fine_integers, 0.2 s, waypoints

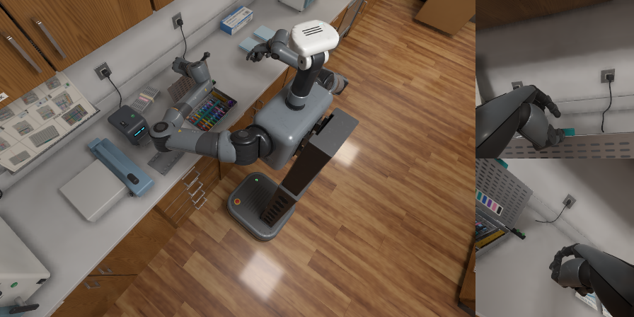R 460 -370 174, 0 0 -100, 100 0 0, 0, tips 35 77 94, 29 110 121, 6 40 64, -13 37 60. L 660 -15 249, 40 -39 -83, -89 -37 -25, 11, tips 17 -27 124, 25 -65 125, 6 -44 75, -13 -40 67. Base. Camera -122 539 1121, 26 -36 -90, -76 -65 4
45978,-36959,17391,-22230,-22166,18,0,3546,7747,9414,2950,10981,12085,560,4042,6442,-1297,3707,5956,66028,-1459,24853,23737,-17090,8761,1086,1666,-2702,12361,2513,-6499,12521,560,-4378,7511,-1307,-3996,6707,0,0,0

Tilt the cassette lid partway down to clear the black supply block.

45948,-36999,17390,-22035,-22270,98,0,3597,7726,9580,2971,10974,12089,560,4043,6485,-1285,3710,5946,65173,-1585,22650,23812,-17221,8543,643,1716,-3052,12311,2509,-6258,12525,560,-4378,7456,-1330,-3994,6631,1,0,13
